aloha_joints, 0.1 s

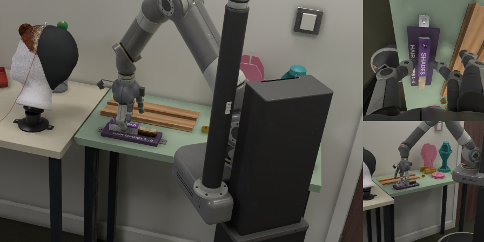R joints -41 33 -24 110 2 43 35, 557 174 58, 7 -6 -100, 81 -58 9, 26, tips 0 -27 176, 30 95 176, 0 23 178, -30 94 177. Torso joints 746. Base. Camera -1078 771 1059, 78 -39 -49, -40 -91 9
[-0.722, 0.585, -0.419, 1.913, 0.040, 0.758, 0.609, 0.17, 0.000, -0.027, 0.176, 0.030, 0.095, 0.176, 0.000, 0.023, 0.178, -0.030, 0.094, 0.177, 0.746, 0.000, 0.000, 0.000]

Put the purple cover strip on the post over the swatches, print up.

[-0.721, 0.584, -0.419, 1.913, 0.040, 0.759, 0.608, 0.19, 0.000, -0.028, 0.176, 0.030, 0.103, 0.172, 0.000, 0.024, 0.178, -0.030, 0.103, 0.172, 0.746, 0.000, 0.000, 0.000]
